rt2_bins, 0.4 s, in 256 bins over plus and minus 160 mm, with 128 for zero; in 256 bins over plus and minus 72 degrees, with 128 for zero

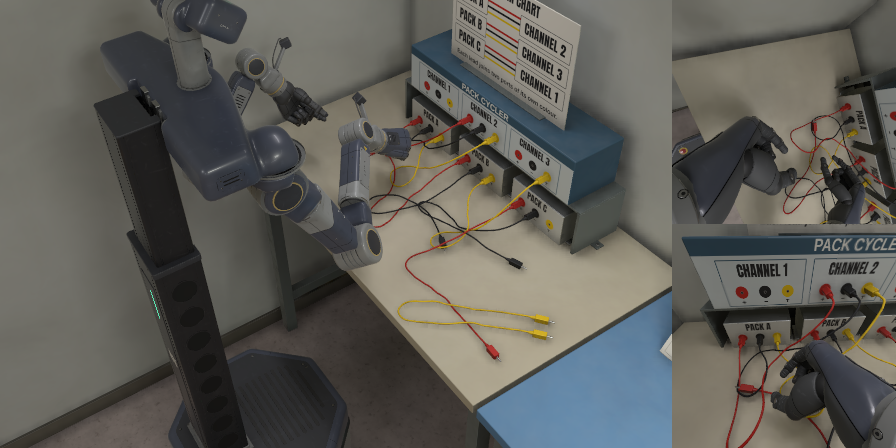R 553 91 940, 21 54 -81, 93 -37 0, 13, tips 16 27 124, 15 67 125, 7 43 74, -10 40 66, -22 39 59. L 419 211 1030, 52 -73 -44, -18 -60 78, 13, tips 15 -27 124, 15 -67 125, 7 -44 74, -10 -40 66, -21 -39 60. Base. Camera -382 -1313 2266, 34 64 -69, 85 -52 -6

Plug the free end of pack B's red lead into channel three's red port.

0 129 128 106 128 128 128 220 128 128 128 128 128 128 128 128 128 128 128 128 128 128 128 128 128 128 128 128 128 218 128 128 128 128 128 128 128 128 128 128 128 128 128 128 128 128 128 128
